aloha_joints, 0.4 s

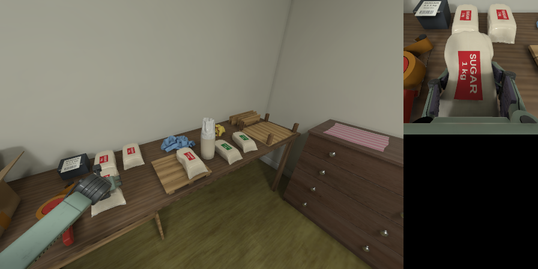R joints -80 86 89 117 133 61 -57, 815 195 87, 75 14 -65, 18 -98 0, 74. Torso joints 599. Base. Camera 241 -33 595, 81 -32 -48, -37 -93 0
[-1.399, 1.502, 1.555, 2.042, 2.318, 1.067, -0.992, 0.62, 0.599, 0.000, 0.000, 0.000]

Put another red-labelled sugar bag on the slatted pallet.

[-1.264, 1.524, 1.510, 2.074, 2.338, 1.198, -1.108, 0.58, 0.600, 0.000, 0.000, 0.000]
